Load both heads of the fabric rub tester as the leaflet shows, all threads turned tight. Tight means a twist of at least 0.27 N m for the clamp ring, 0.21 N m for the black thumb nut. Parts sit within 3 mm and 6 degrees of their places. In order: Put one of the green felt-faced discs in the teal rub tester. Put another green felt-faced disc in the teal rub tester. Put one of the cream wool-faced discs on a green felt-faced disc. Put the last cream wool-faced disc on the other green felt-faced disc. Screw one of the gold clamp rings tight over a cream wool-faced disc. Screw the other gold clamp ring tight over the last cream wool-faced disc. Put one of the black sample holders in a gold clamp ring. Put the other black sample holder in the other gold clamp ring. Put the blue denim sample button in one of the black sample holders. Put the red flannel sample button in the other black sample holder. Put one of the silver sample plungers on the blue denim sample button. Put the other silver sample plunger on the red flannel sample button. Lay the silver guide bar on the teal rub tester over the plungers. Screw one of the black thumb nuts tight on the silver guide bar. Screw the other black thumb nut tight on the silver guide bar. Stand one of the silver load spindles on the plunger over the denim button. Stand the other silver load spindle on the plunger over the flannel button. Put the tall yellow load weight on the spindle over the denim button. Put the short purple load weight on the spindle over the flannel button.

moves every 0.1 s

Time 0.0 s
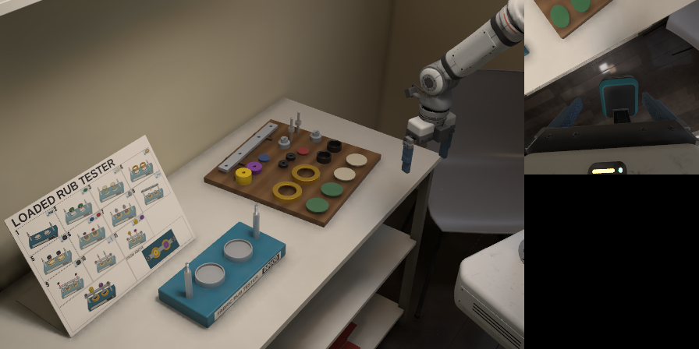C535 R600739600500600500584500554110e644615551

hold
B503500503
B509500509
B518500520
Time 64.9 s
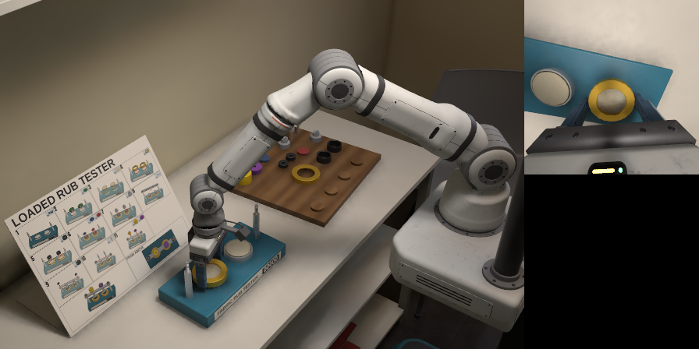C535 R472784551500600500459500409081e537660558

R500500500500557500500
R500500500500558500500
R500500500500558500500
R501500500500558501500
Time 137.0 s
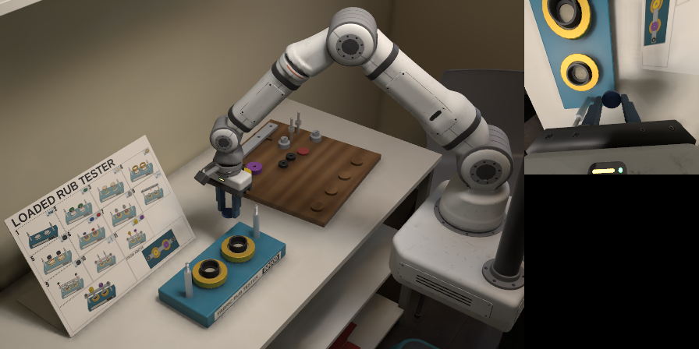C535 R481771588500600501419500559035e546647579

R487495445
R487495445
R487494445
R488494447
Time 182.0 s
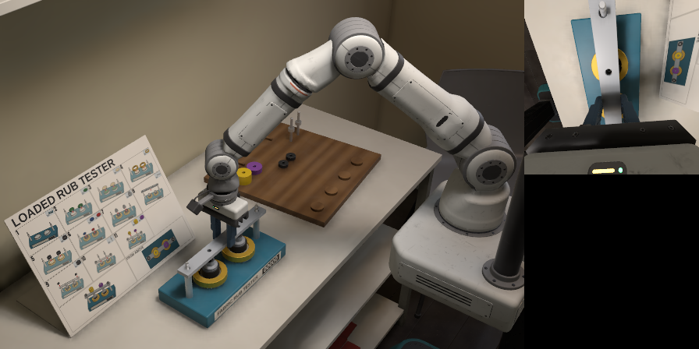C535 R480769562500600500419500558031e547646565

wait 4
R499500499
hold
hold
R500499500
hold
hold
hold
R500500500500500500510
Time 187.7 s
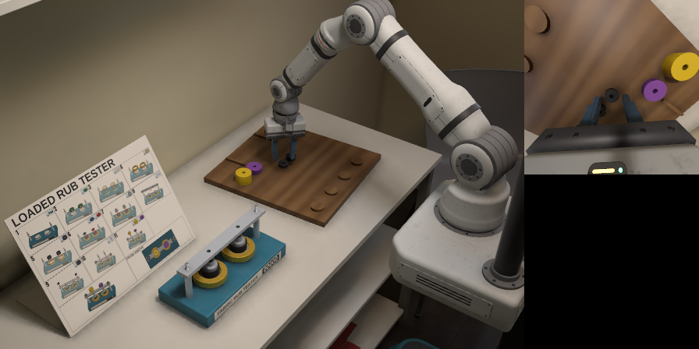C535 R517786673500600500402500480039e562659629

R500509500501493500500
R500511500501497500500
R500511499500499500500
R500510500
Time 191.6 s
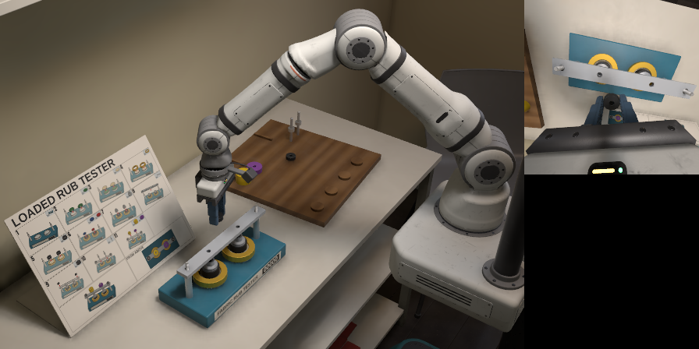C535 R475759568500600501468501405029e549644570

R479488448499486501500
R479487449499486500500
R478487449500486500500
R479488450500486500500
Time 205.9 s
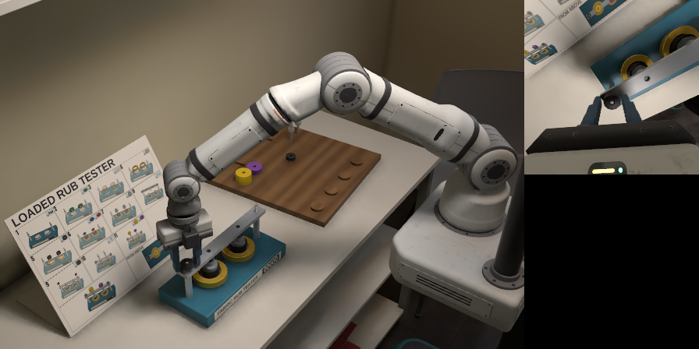C535 R461764536500600500583500555037e539658551

R500500500500445499500
R500499500501445500500
R500500500501445500500
R501500500500444500500
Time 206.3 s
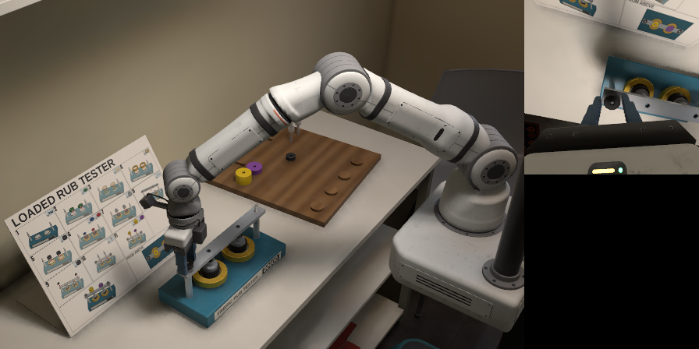C535 R461764536500600500520500598037e539658551

R500500500500444500500
R500499500500445500500
R500499500501445500500
R500499500501445500500
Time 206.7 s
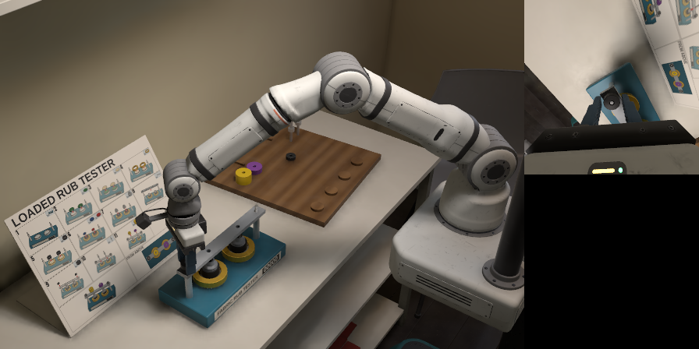C535 R461764536500600500445500583037e539658551

R500500500501445500500
R500500500500445500500
R500500500500445499500
R500500500501445500500
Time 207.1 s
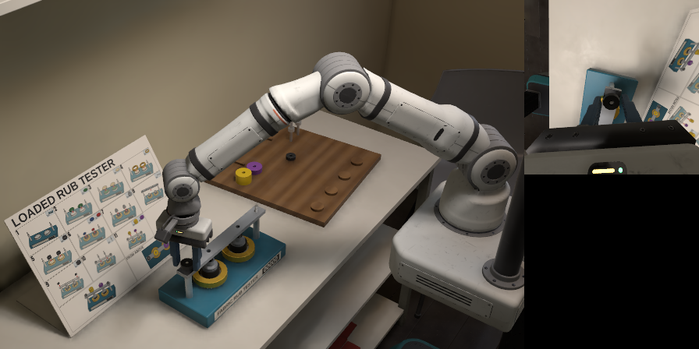C535 R461764536500600500402500520037e539658552

R500500500501445500500
R501500500500444500500
R500500500500444500500
R500500500500445500500
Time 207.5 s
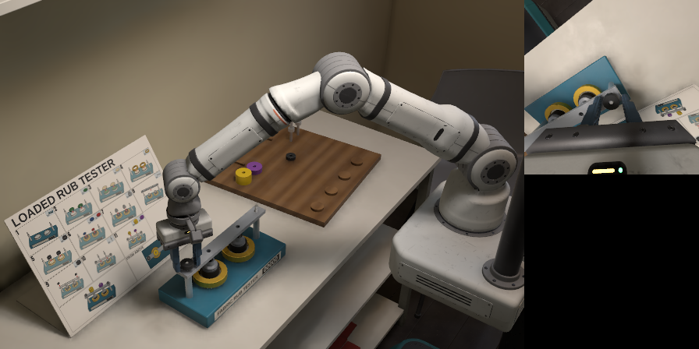C535 R461764536500600500417500445037e539658551

R500499500501445500500
R501499500501449500500
R500500500500467500500
R500500500500486500500
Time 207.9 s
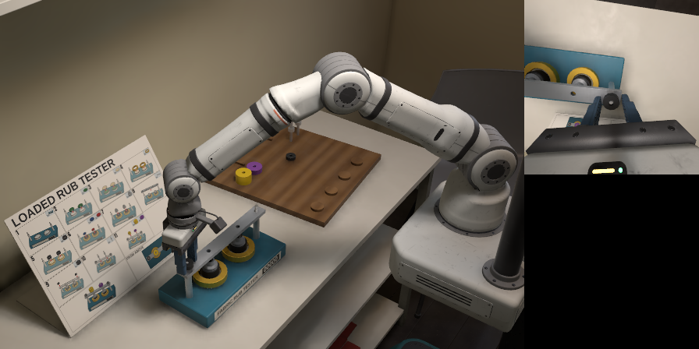C535 R461764536500600500461500408037e539658551

hold
R500500500500500500480
hold
hold
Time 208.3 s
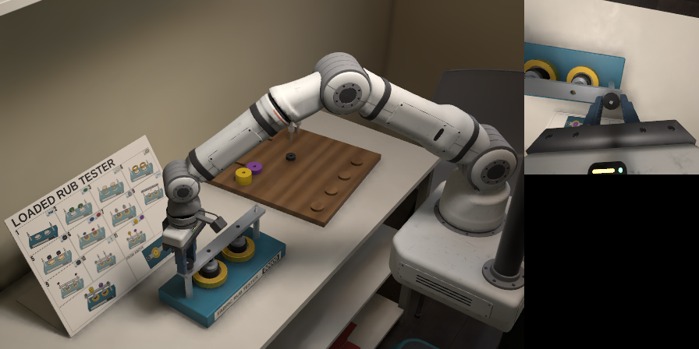C535 R461764536500600500462500408030e539658551

hold
hold
hold
R500499499500504500500
R500499499500522500500
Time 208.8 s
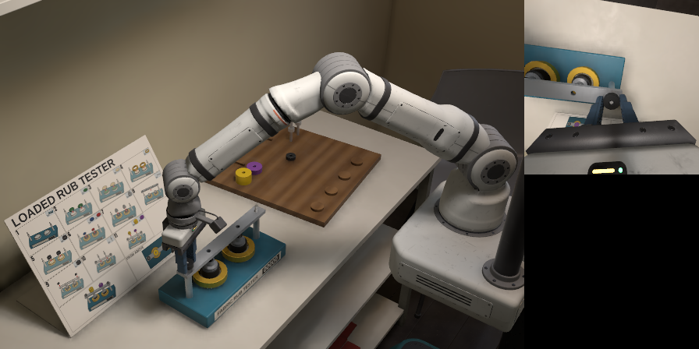C535 R461764536500600500457500410029e539658551

R500499499499542500500
R500500499499553500500
R500500499500555500500
R500499499500556501500
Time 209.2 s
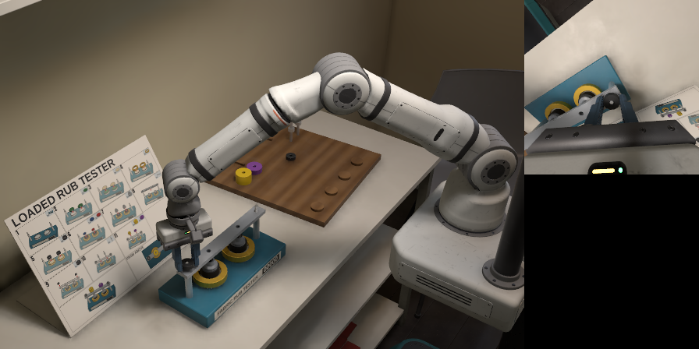C535 R461764536500600500408501461029e539659551

R500499499499556501500
R500499499499556501500
R500499499499556501500
R500499499500556501500
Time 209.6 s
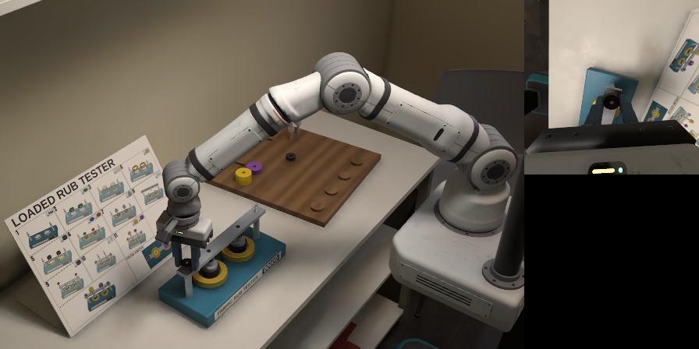C535 R461764536500600500407500538029e539658551

R500500499500555501500
R500500499499555501500
R499500499499555501500
R499499499500556501500
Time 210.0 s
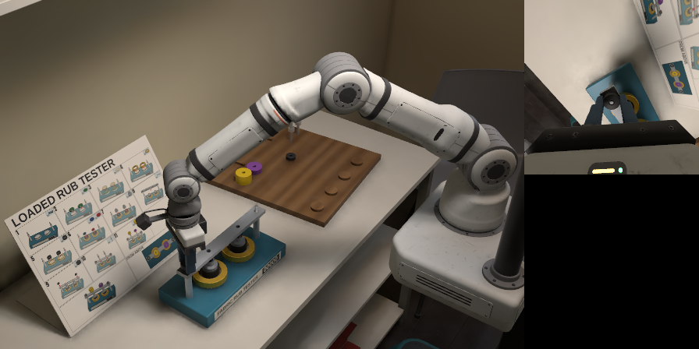C535 R461764536500600500461500592029e539658551

R499499499500556500500
R499499499500555501500
R499499500500555501500
R499499500499555501500
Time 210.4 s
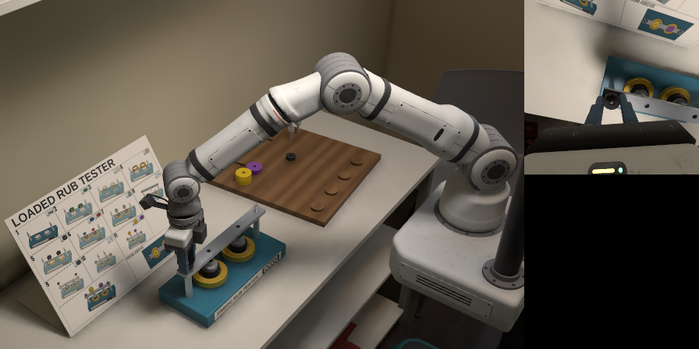C535 R461764536500600500538500593029e539658551

R499499500499555501500
R499500500499555501500
R499500500500556501500
R500500500500556501500
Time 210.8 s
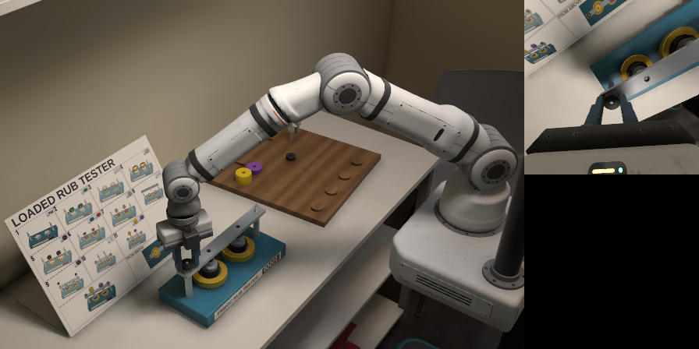C535 R461765536500600500592499538029e539659551

R500500500499555501500
R500500500499555501500
R500499500500555501500
R500499500500556501500
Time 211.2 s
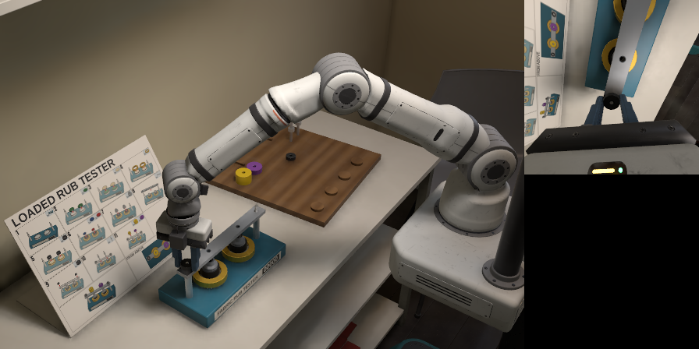C535 R461765536500600500593500462029e539659551

R500500500500556501500
R500500500500555501500
R500500500500551501500
R500499500500534501500
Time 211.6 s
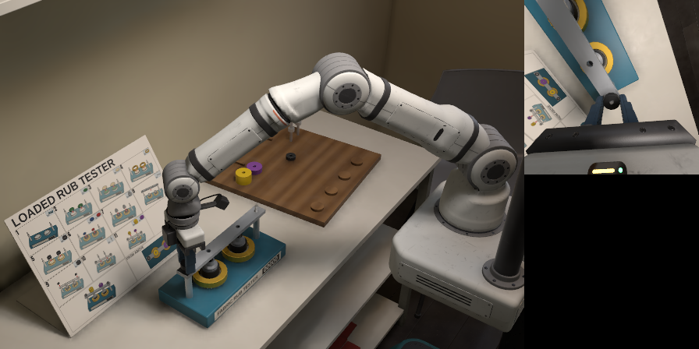C535 R461765536500600500543500410029e539659551

hold
hold
R500499500500500500500
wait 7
R500498500500500500510
R500498500500500500508
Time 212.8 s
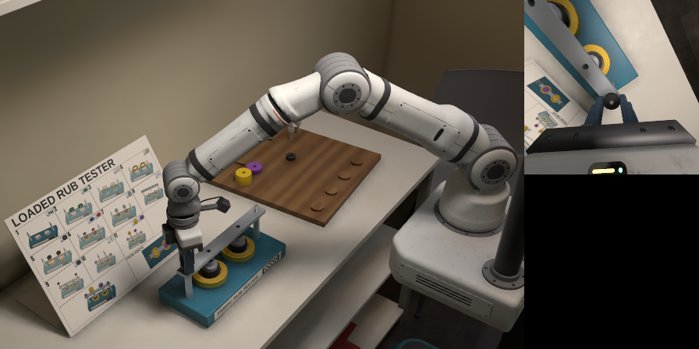C535 R461765536500600500538500407029e539658551

hold
R501500500
R501501500500488500500
R500500500500467500500
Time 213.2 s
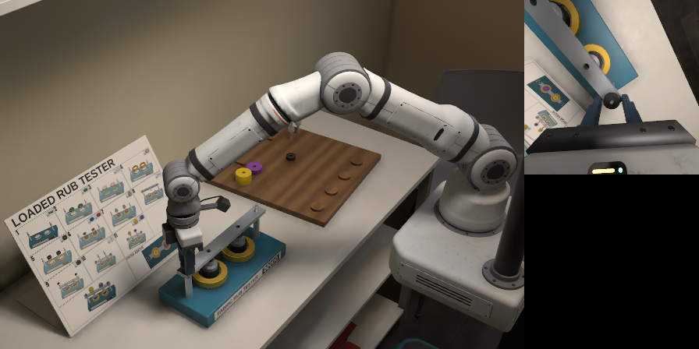C535 R461764536500600500543500410037e539658551

R500499500501451500500
R500500500501446500500
R501500499500445500500
R500500500500445500500
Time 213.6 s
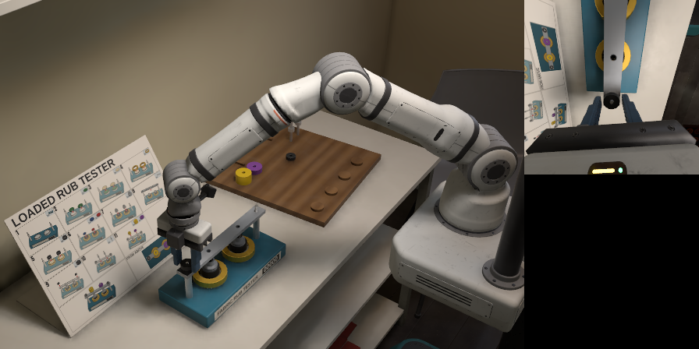C535 R461764536500600500588500452037e539658551

R500500500500445500500
R500500500501445499500
R500499500501445499500
R500499500500444500500
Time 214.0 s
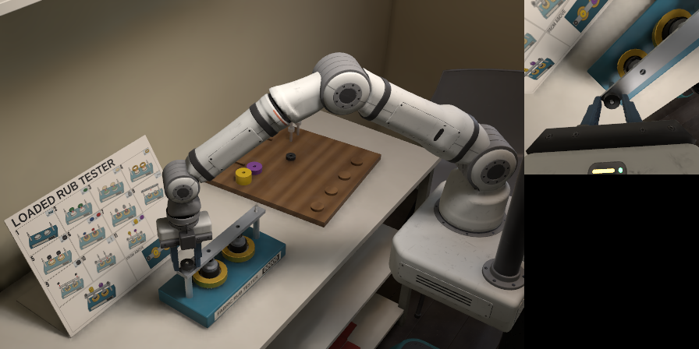C535 R461764535500600500593500538037e539658551

R500500500500444500500
R500500501500445500500
R500500500500445500500
R501500500500445500500
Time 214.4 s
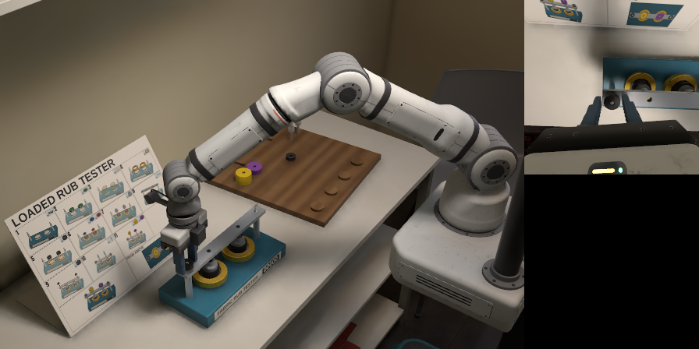C535 R461764536500600500539500592037e539658552

R501500500501445500500
R500499500501445500500
R500499500501445500500
R500500500500445499500
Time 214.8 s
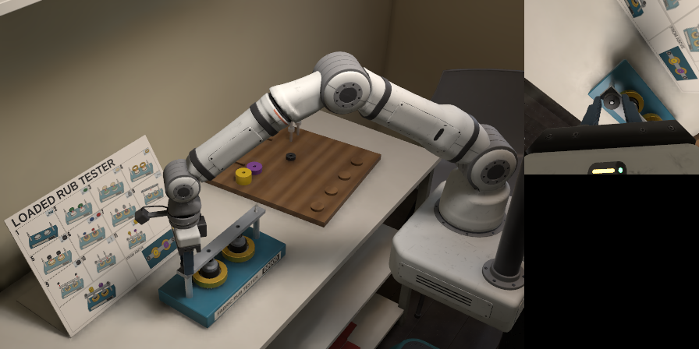C535 R461764536500600500462500593037e539658551

R500500500500445499500
R500500500500445500500
R500500500501444500500
R500500500501444500500
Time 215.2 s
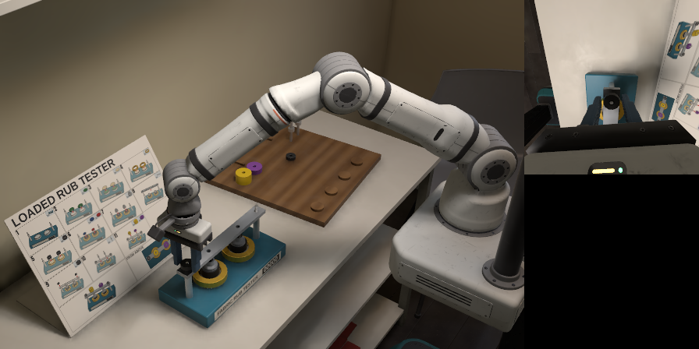C535 R461764536500600500408500539037e539658551

R500500499500445500500
R501500500500445500500
R501499500500445500500
R500499500500445500500
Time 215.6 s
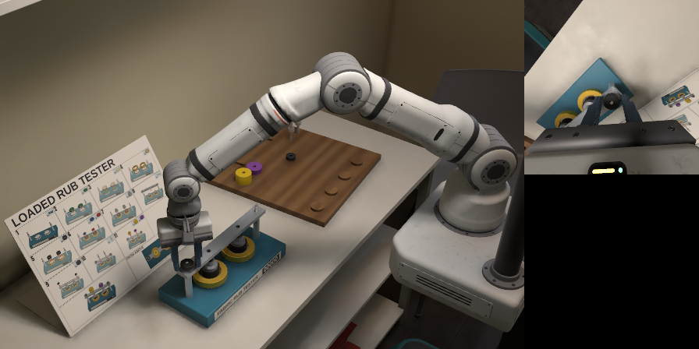C535 R461764536500600500407500462037e539658551

R499500500500445500500
R500500501501445500500
R500500500501456500500
R500499499500477500500
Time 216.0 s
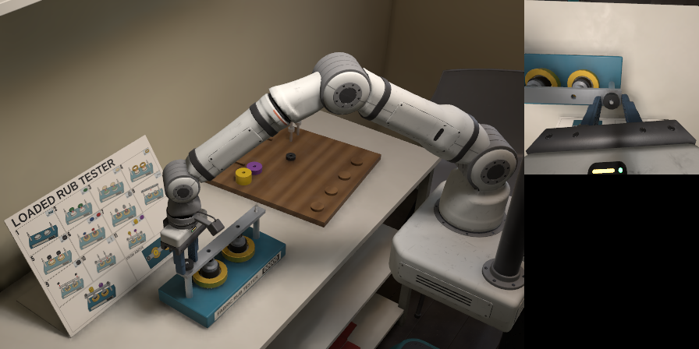C535 R461764536500600500456500410037e539658551

R500500500
hold
R501500500500500500480
hold
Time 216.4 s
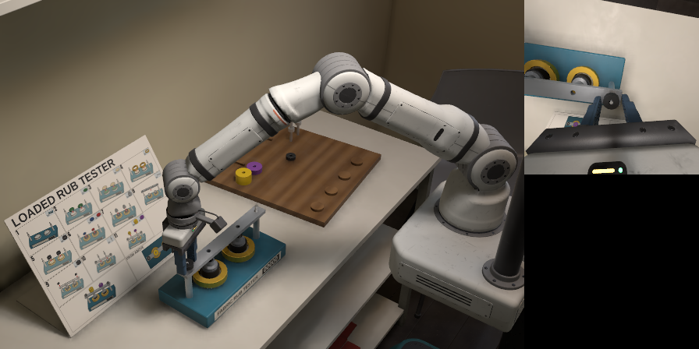C535 R461764536500600500462500408037e539658551

R500499500
hold
hold
hold
R499499500500512500500
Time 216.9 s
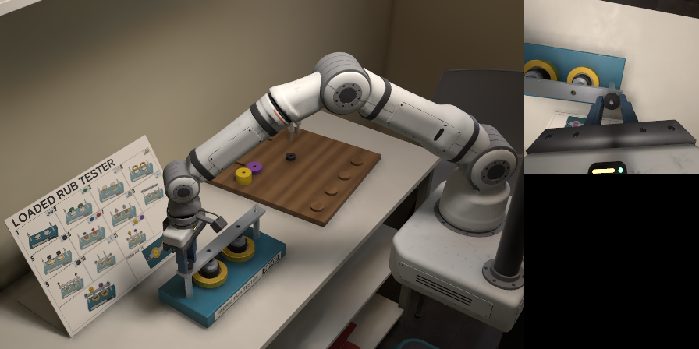C535 R461764536500600500462500407029e539658551

R499499500500533500500
R499499500500549500500
R499500500500555501500
R500499500500556501500
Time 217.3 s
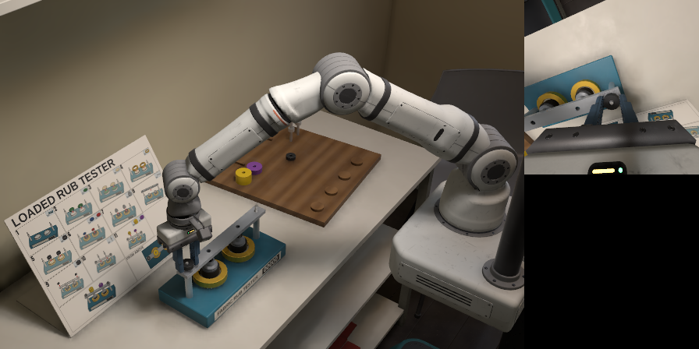C535 R461764536500600500417500444029e539658551

R500499500499556501500
R500499500499556501500
R500499500500555501500
R500499500500555500500
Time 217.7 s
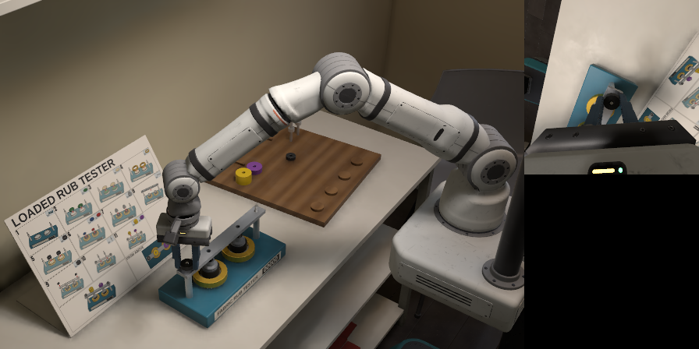C535 R461764536500600500402500519029e539658551

R500499500500555501500
R500500500500556501500
R500500500500556501500
R500500500500555501500
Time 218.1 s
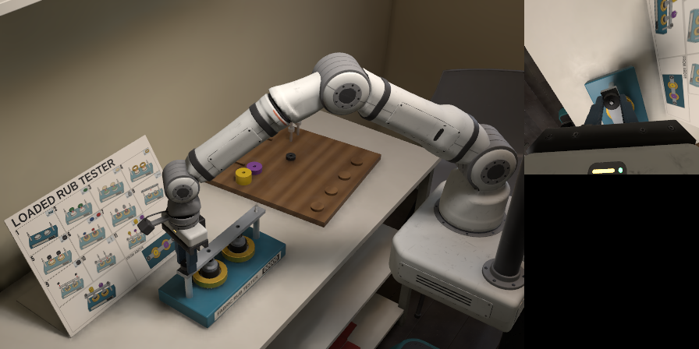C535 R461764536500600500444500583029e539659551

R500499500500555501500
R500499500500555501500
R500499500499555500500
R500499500499555500500
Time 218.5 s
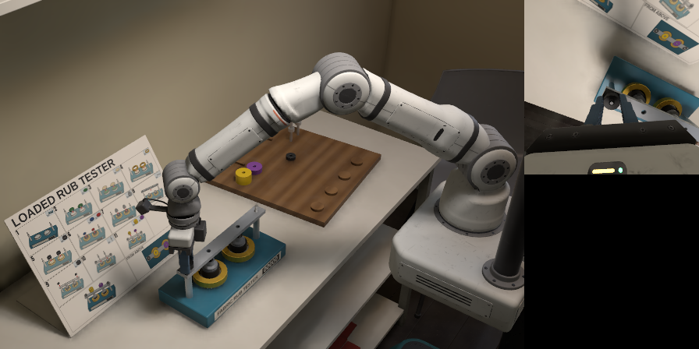C535 R461765536500600500519500598029e539658551

R500500499499556501500
R500500499500556501500
R500500499500555501500
R500500499499555500500
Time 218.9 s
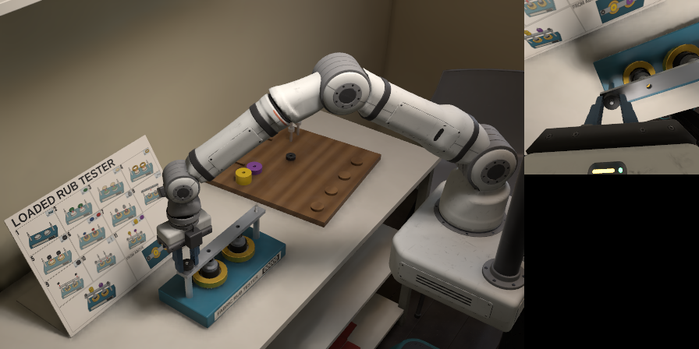C535 R461765536500600501583500556029e539659551

R500500499499555501500
R500500499499555501500
R500500499499555501500
R500499499499556501500
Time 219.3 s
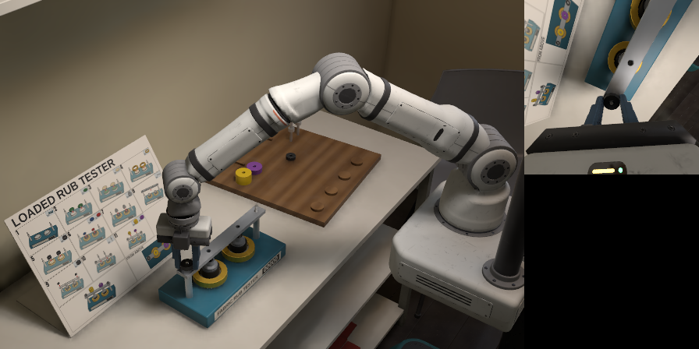C535 R461765536500600500598500481029e539659551

R500500499500556501500
R500500499500555501500
R500500499500555501500
R500500499500544501500
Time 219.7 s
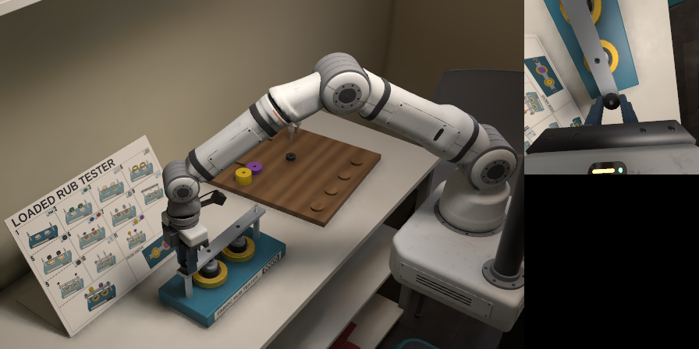C535 R461765536501600500556500417029e539659551

R499499499500523501500
hold
hold
R499499499500500501510
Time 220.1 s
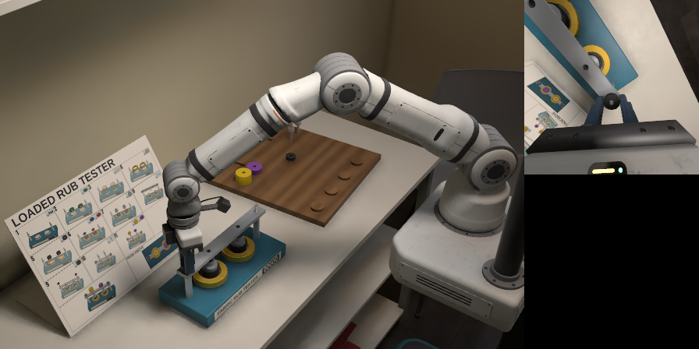C535 R461765536500600500538500407029e539659551

R499499499500500501508
hold
R500500500500499500500
R501500501500496500500
